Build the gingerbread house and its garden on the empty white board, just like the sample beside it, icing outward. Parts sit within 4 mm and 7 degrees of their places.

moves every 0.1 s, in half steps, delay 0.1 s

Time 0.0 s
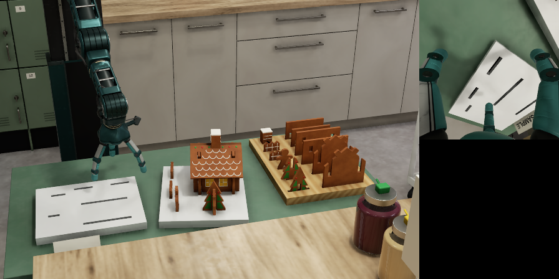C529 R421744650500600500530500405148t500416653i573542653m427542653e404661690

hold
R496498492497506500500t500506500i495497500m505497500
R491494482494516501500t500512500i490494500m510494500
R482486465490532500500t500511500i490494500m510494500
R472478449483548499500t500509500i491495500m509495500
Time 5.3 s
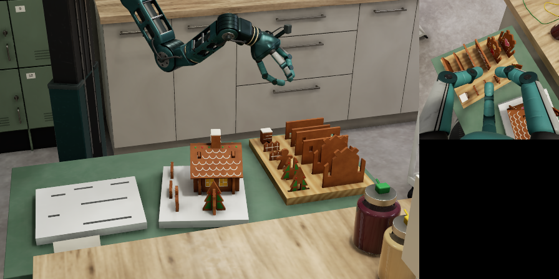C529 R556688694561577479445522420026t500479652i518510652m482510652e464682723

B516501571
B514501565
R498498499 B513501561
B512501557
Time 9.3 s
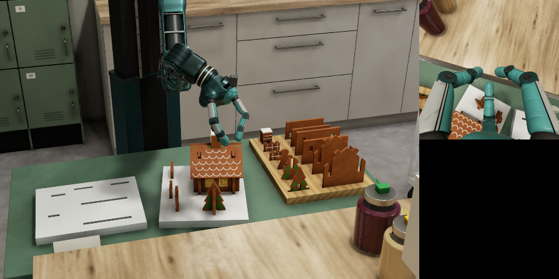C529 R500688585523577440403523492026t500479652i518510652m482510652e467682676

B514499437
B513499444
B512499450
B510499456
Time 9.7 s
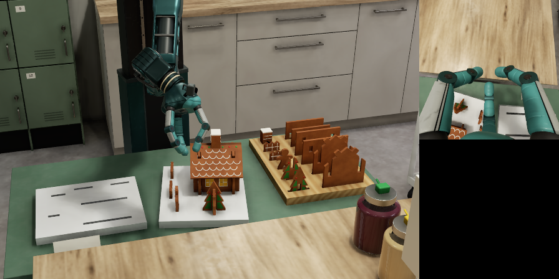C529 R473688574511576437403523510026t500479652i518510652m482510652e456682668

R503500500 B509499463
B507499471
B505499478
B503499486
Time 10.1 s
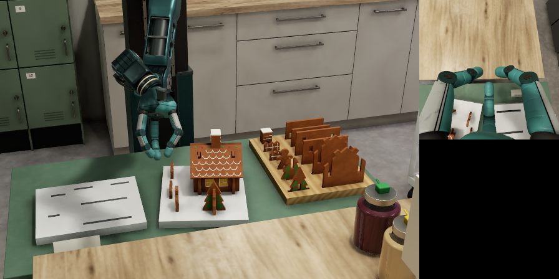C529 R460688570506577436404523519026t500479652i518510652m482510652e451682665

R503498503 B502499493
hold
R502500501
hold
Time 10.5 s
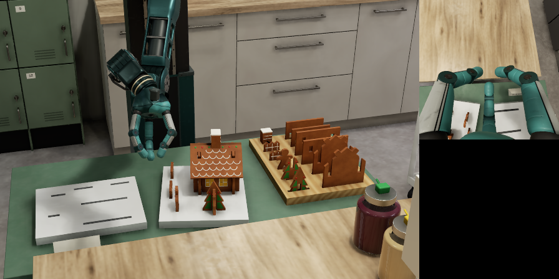C529 R457688569504576436405523521026t500479652i518510652m482510652e450682665

hold
R516504506503496500500 B500500500
R539510512507490498500
R570518522513480497500
R594524531515474497500
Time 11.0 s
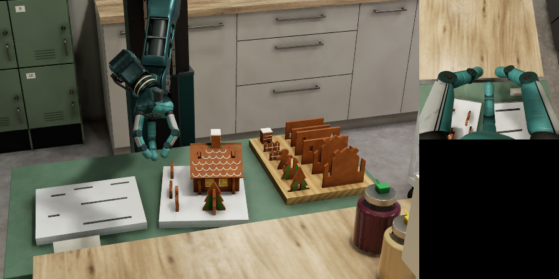C529 R462689571508578438404523517026t500479652i518510652m482510652e452682665

R609526538518470497500
R618528543521468497500
R620526547520466498500
R619526551520466498500
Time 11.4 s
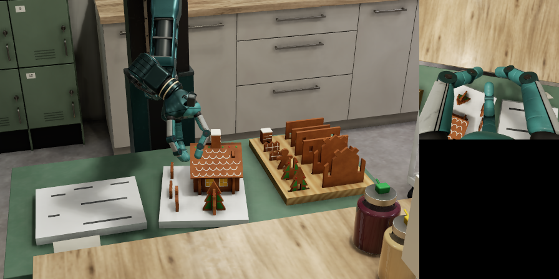C529 R482694578519585450403523502026t500479652i518510652m482510652e457682664

R618524556518466500500
R618522556518466500500
R618520558516466500500
R615520562516468500500
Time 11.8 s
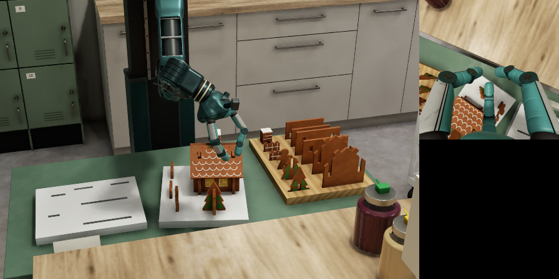C529 R510700591530590470405525479026t500479652i518510652m482510652e469681663

R614518563514468501500
R614518566514468501500
R612516569512470502500
R610516570510472500500
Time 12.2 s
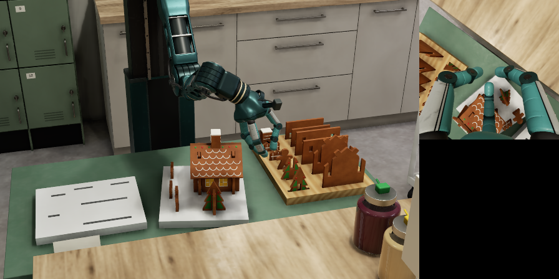C529 R534704605534593487412526461026t500479652i518510652m482510652e480679664

R611514573509472502500
R609514575509474502500
R608516576506476502500
R607518578504476501500
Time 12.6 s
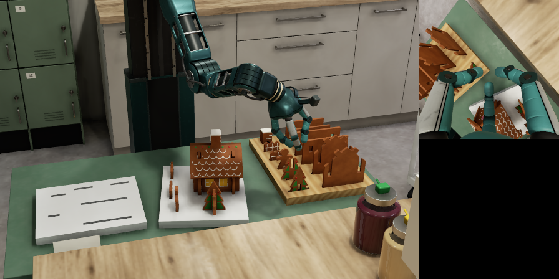C529 R553707618534594497419527448026t500479652i518510652m482510652e489677665

R604520578502478501500
R601524578500480503500
R594534575496484505500
R583540566495488506500
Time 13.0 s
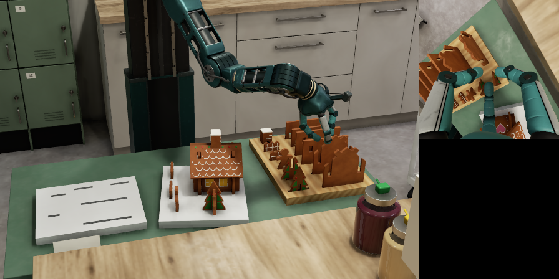C529 R578712637531595505429526435026t500479652i518510652m482510652e504672671

R558542546493494505500
R534536525493498505500
R515522510
hold
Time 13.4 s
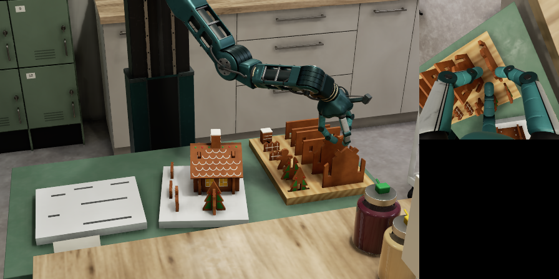C529 R588720645526596502430520431026t500479652i518510652m482510652e510670674

R498500499
R498500499500500500500
hold
hold
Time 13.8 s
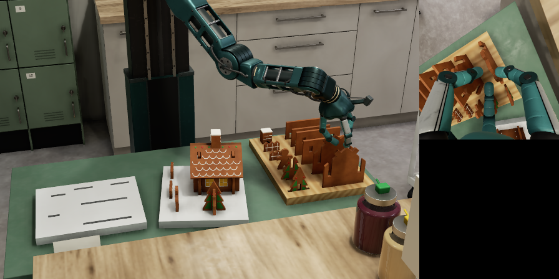C529 R588720645526596501430520431026t500479652i518510652m482510652e510670674

R502510501
R504522501
R509534502
R510540503t500502500i498499500m502499500
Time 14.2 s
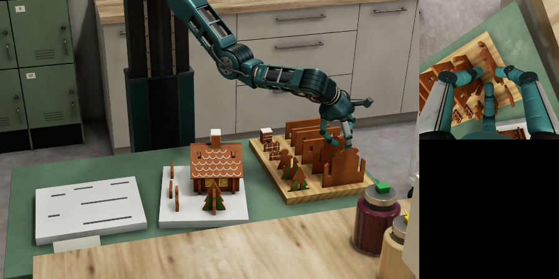C529 R589723645526596501430520431026t500479652i518510652m482510652e511669674

R510538503t500505500i496498500m504498500
R507528501
R504514501t500505500i496498500m504498500
R500506500t500505500i496498500m504498500
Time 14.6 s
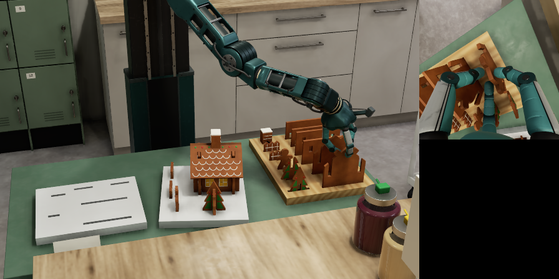C529 R591730646526597502430520431018t500483652i515509652m485509652e513667673

Ri496498500m504498500
Rt500505500i499500500m504498500
Rt500500499m505497500
Rt500499500
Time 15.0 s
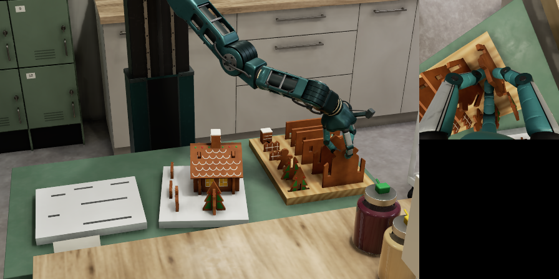C529 R591730646526596501430520431012t500487653i514508653m488507653e513667673

Rm505497500
Rm506497499
Rt500502499i496498498m504498498
Rt500507497i490494495m510494494
Rt500512494i484491491m515491489
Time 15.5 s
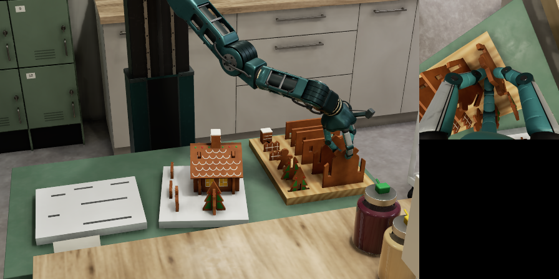C529 R591730646526596501430520431010t500486653i515509653m492505654e513667673

Rt500511494i482490489m517490488
R500494500m516491489
R500488500i483490490
R500482500
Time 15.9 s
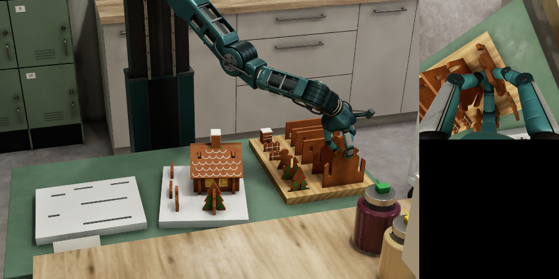C529 R591730646526596501430520431004t500492650i513508652m494504652e513667673

R499476502
R499468502
R500466500
R500476500
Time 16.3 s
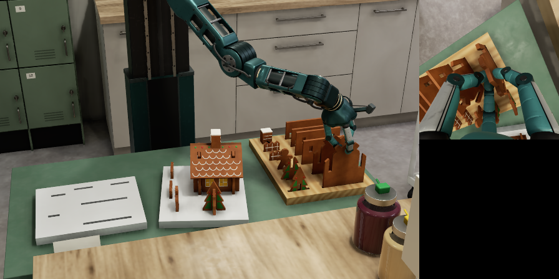C529 R591725646526596501430520431004t500492650i513508652m494504652e512668674

hold
hold
hold
R494496495493492496500
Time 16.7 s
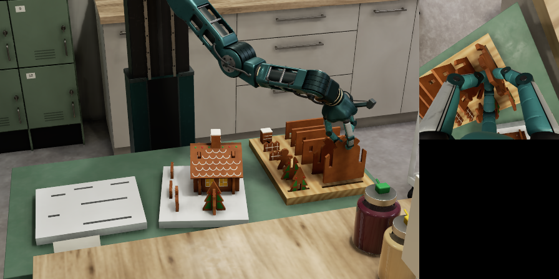C529 R591723646526596501430520431004t500492650i513508652m494504652e512668674

R485492487484482492500
R471486479469470487500
R458482473459460484500
R447476469448452481500
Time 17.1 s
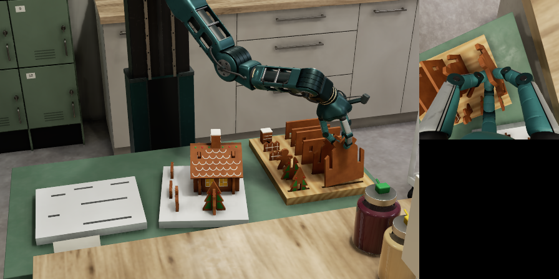C529 R586720641535593489447510416004t500492650i513508652m494504652e506674676

R439472467444448480500
R430470465440450482500
R421468463436452486500
R413468461434454489500
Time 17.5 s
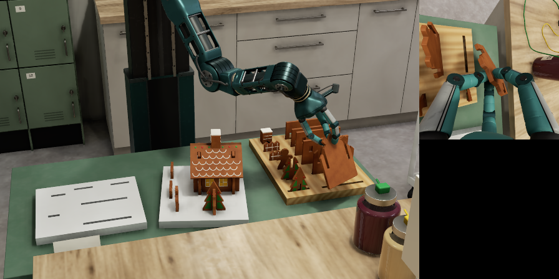C529 R573714634554578468478476405004t500492650i513508652m494504652e494685681

R402466458433458494500
R391470456432462501500
R383474453431464505500
R379480452434470513500
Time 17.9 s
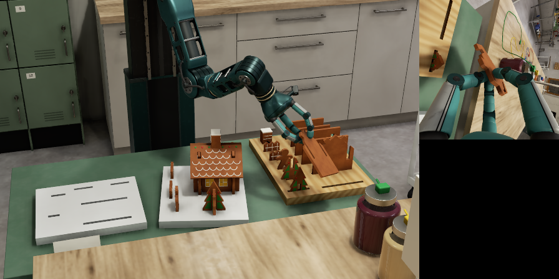C529 R551707625567558453503435424004t500492649i514508652m494504652e480692687

R375482454438474519500
R375486456443478525500
R375490456449480530500
R374490458454484534500
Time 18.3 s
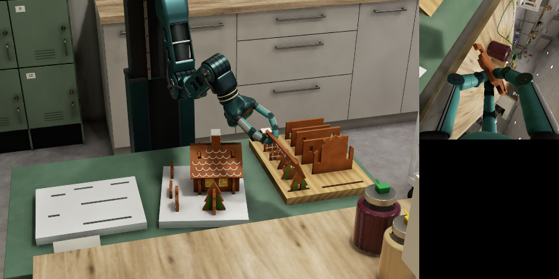C529 R526704616568548444527413458004t500492649i514508652m494503652e470696693

R373492460457486540500
R373494462462486543500
R373496462466486547500
R372496464469486553500
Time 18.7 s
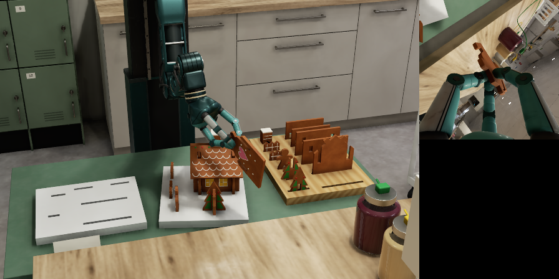C529 R500703608560551438555418486004t500492649i514508652m494503652e464697695

R372498464475486555500
R372502467482486560500
R371504468487484562500
R371506474496482564500
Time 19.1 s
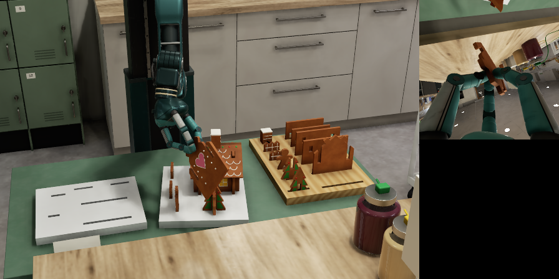C529 R473704602544564437584446504004t500492649i513508652m494503652e461696693

R370508475502480567500
R373514478511478569500
R376520481518474569500
R383526484528470567500
